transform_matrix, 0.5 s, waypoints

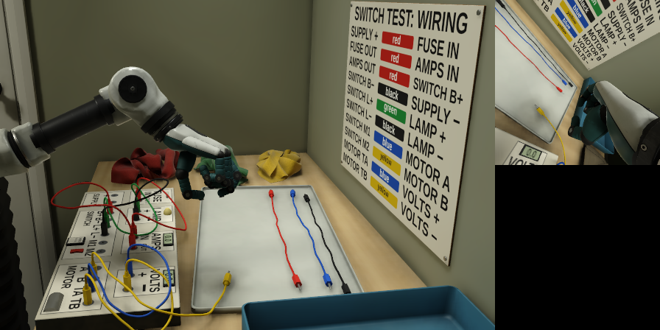R 534 -548 172, 4 -24 -97, 98 -20 9, 11, tips 17 29 107, 18 65 108, 6 43 74, -10 40 66, -22 39 59. Base. Camera 311 -1330 503, 33 89 -31, 94 -34 0
matrix: 0.212 0.977 0.036 0.534 0.950 -0.197 -0.244 -0.548 -0.231 0.086 -0.969 0.172; gripper: 0.011; thumb: 0.017 0.029 0.107; index: 0.018 0.065 0.108; middle: 0.006 0.043 0.074; ring: -0.010 0.040 0.066; little: -0.022 0.039 0.059
base: 0.000 0.000 0.000

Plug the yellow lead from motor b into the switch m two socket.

matrix: 0.425 0.904 0.034 0.552 0.901 -0.427 0.077 -0.555 0.084 -0.002 -0.996 0.037; index: 0.017 0.065 0.108; little: -0.021 0.039 0.059
